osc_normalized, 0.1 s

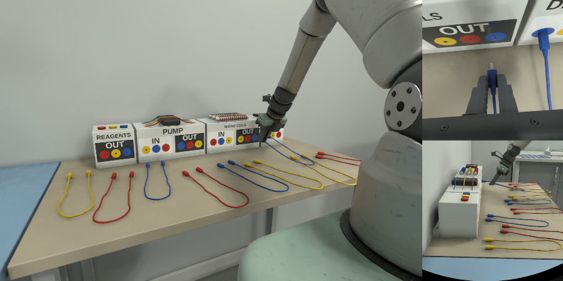R 672 -271 841, 50 -1 -87, -2 -100 0, 12. Camera -57 323 1072, 87 -42 -25, -44 -90 1

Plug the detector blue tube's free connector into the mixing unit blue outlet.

[0.036, -0.013, -0.003, 0.000, 0.000, 0.000, 1.00]
